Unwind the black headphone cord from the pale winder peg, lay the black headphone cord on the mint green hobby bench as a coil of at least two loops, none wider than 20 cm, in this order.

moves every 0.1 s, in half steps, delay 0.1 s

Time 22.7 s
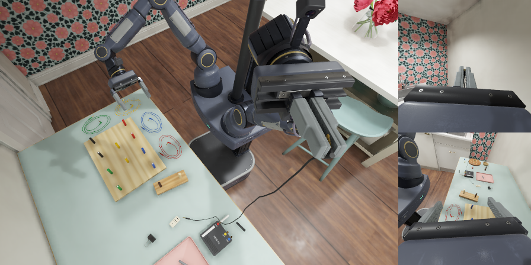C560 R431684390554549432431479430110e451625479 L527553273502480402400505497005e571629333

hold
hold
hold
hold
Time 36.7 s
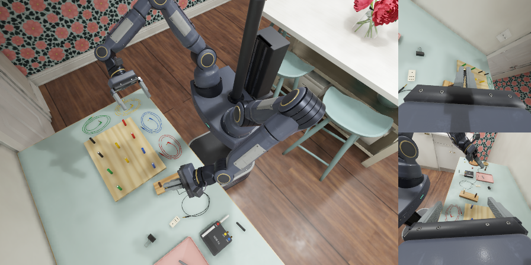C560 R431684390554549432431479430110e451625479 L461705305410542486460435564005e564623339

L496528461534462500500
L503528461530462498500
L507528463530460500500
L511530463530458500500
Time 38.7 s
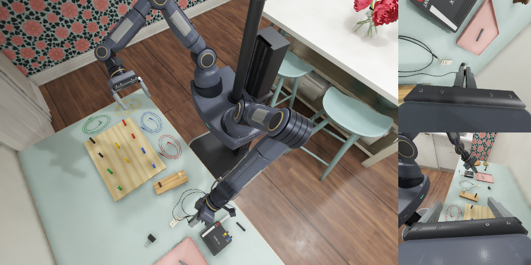C560 R431684390554549432431479430110e451625479 L486737279441569458489442419005e556631327

L533528511536476513500
L532526513534476512500
L531526515534476512500
L528526515534478512500
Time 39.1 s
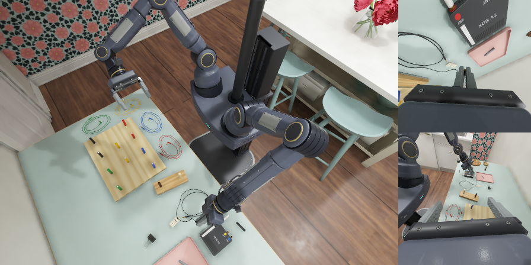C560 R431684390554549432431479430110e451625479 L492743280441573466507463408005e569637323

L527526517536478513500
L524524518534478512500
L522524519534478509500
L519524520535480508500
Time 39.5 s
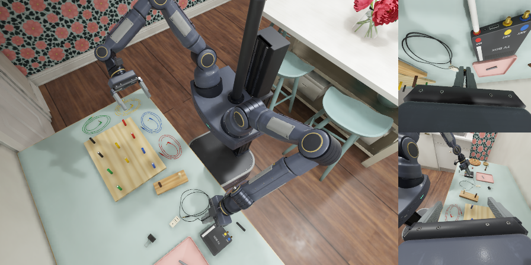C560 R431684390554549432431479430110e451625479 L499750284439576477528493404005e583648321

L518522521536482506500
L518520521534482505500
L517520523532482504500
L514518524533484502500
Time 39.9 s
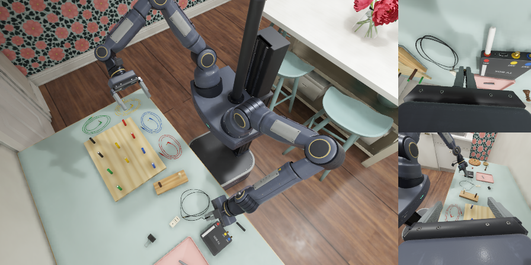C560 R431684390554549432431479430110e451625479 L502755288439578488541518411005e590655320

L514518524532484499500
L513516523530486498500
L513516523530486496500
L513512523530486496500
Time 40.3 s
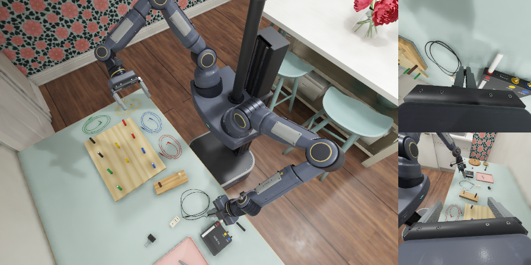C560 R431684390554549432431479430110e451625479 L505759293440580500551538423005e593659320

L510508524528488495500
L510504524527488492500
L508500518520490493500
L505498512511496497500
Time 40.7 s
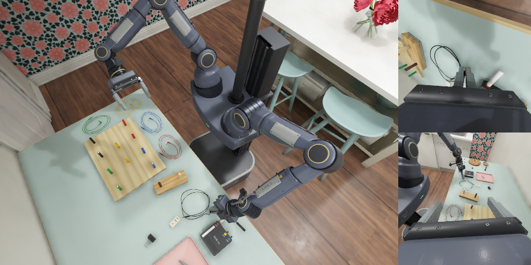C560 R431684390554549432431479430110e451625479 L507761297444582511560550438005e591659319

hold
L502498501500500500500
hold
L501498503500500500517
L501498503499500502500
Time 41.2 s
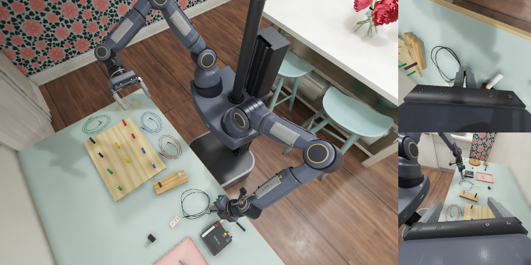C560 R431684390554549432431479430110e451625479 L508761298444582513561551440005e590659318

L501498503499498502500
hold
L502496501
L502492501498502499500
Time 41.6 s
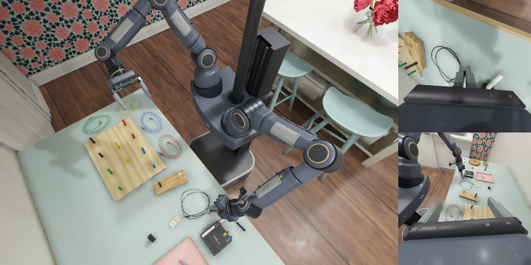C560 R431684390554549432431479430110e451625479 L508761298444582513561552440005e591659319

L504488500496504498500
L506480501494504494500
L512470500493508492500
L514456499493514492500
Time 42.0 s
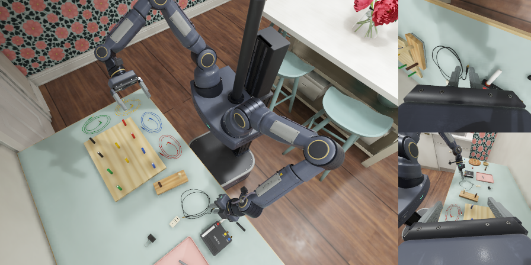C560 R431684390554549432431479430110e451625479 L509758298446584511561548437022e590656320

L520446497492522489500
L523440496493534487500
L525434496495546484500
L525432496498558483500
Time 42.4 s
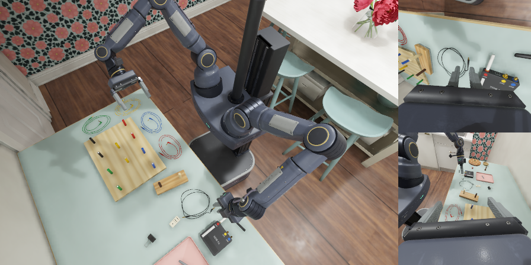C560 R431684390554549432431479430110e451625479 L513746296456588517551540423022e587646325

L523434495500564479500
L523440495500560479500
L521446495501556478500
L517456498501548478500
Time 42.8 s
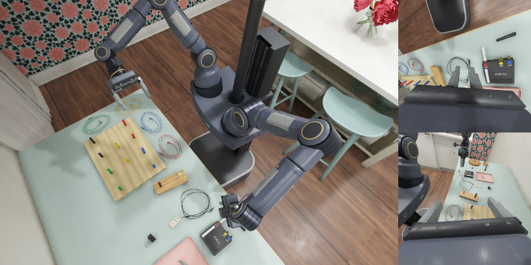C560 R431684390554549432431479430110e451625479 L518732295481593530517533407022e581641325

L510470499501536482500
L504484500
hold
L503500504500500500500
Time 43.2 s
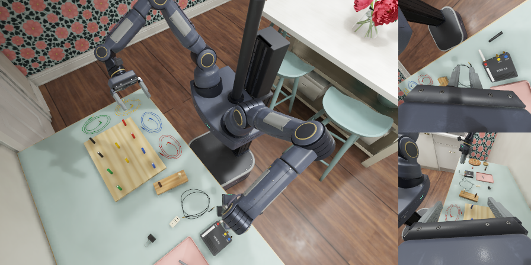C560 R431685390554549432431479430110e451625479 L520727294497594533501533406022e576641323

L501500503
hold
hold
hold
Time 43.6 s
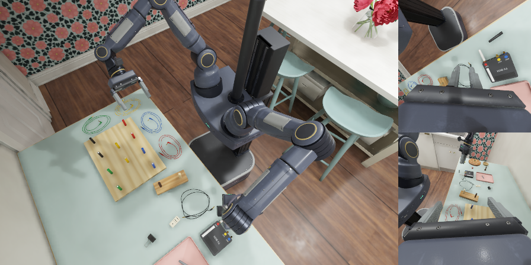C560 R431684390554549432431479430110e451625479 L520727294497594533501533406022e575641323

hold
hold
hold
hold
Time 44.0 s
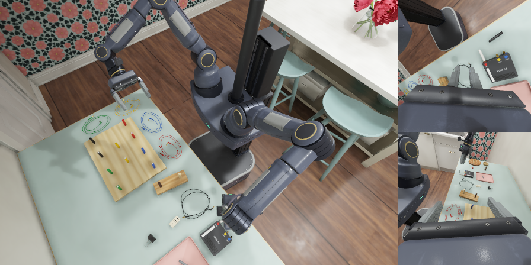C560 R431684390554549432431479430110e451625479 L520727294497594533501533406022e575641323

hold
hold
hold
hold
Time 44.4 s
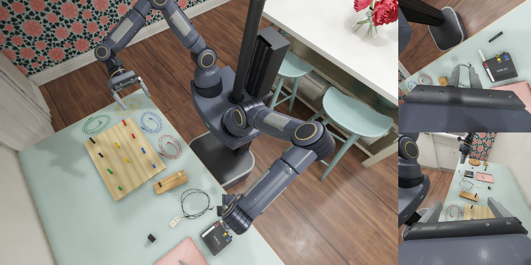C560 R431684390554549432431479430110e451625479 L520727294497594533501533406022e575641323

hold
hold
hold
hold
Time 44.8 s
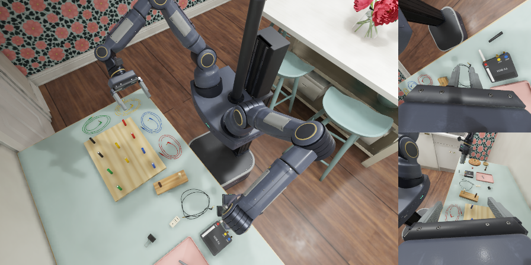C560 R431684390554549432431479430110e451625479 L520727294497594533501533406022e575641323

hold
hold
hold
hold
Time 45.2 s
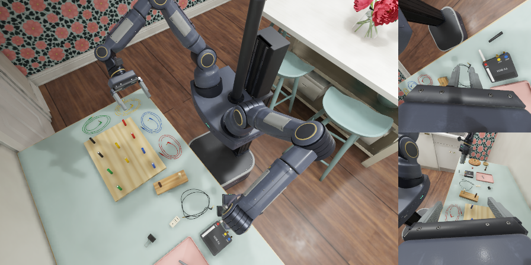C560 R431684390554549432431479430110e451625479 L520727294497594533501533406022e575641323

hold
hold
hold
hold
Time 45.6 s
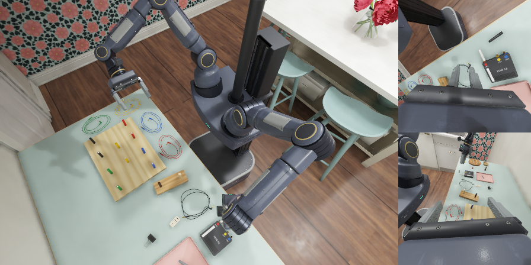C560 R431684390554549432431479430110e451625479 L520727294497594533501533406022e575641323

hold
hold
hold
hold
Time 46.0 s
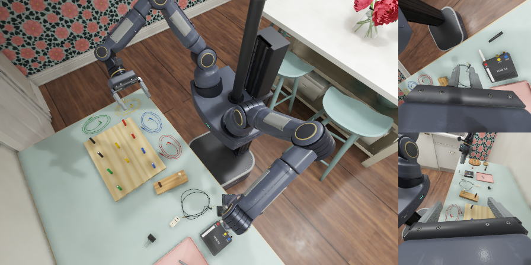C560 R431684390554549432431479430110e451625479 L520727294497594533501533406022e575641323

hold
hold
hold
hold
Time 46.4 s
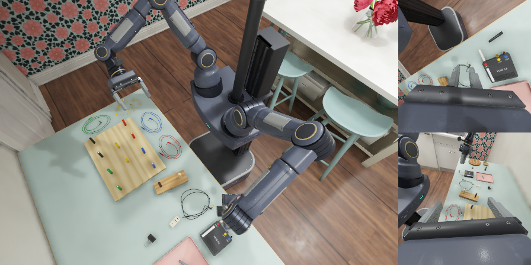C560 R431684390554549432431479430110e451625479 L520727294497594533501533406022e575641323

hold
hold
hold
hold
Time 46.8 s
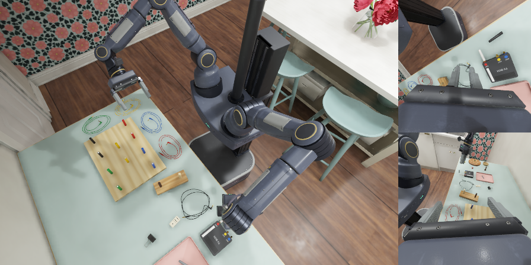C560 R431684390554549432431479430110e451625479 L520727294497594533501533406022e575641323

hold
hold
hold
hold
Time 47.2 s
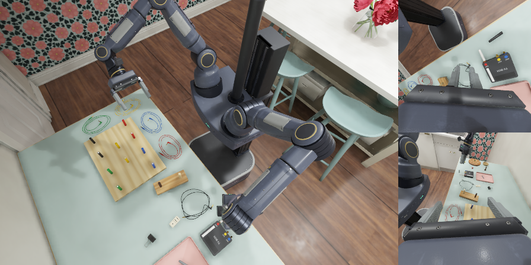C560 R431684390554549432431479430110e451625479 L520727294497594533501533406022e575641323

hold
hold
hold
hold
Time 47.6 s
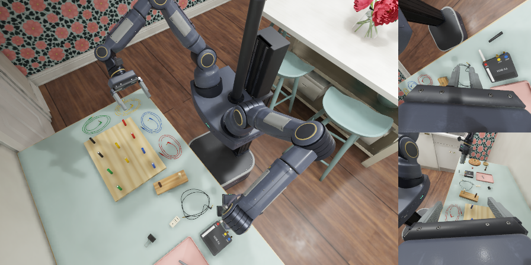C560 R431684390554549432431479430110e451625479 L520727294497594533501533406022e575641323

hold
hold
hold
hold
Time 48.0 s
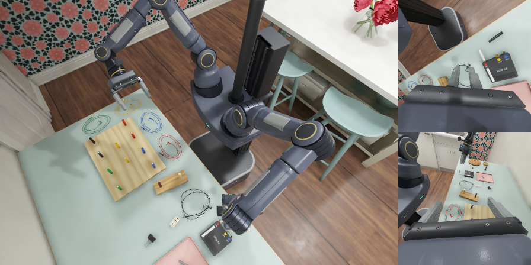C560 R431684390554549432431479430110e451625479 L520727294497594533501533406022e575641323

hold
hold
hold
hold
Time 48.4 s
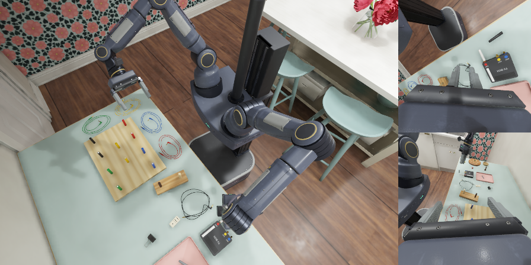C560 R431684390554549432431479430110e451625479 L520727294497594533501533406022e575641323

hold
hold
hold
hold
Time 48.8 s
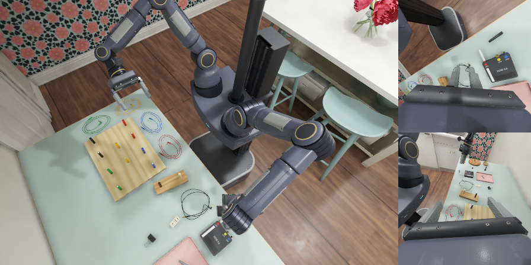C560 R431684390554549432431479430110e451625479 L520727294497594533501533406022e575641323

done
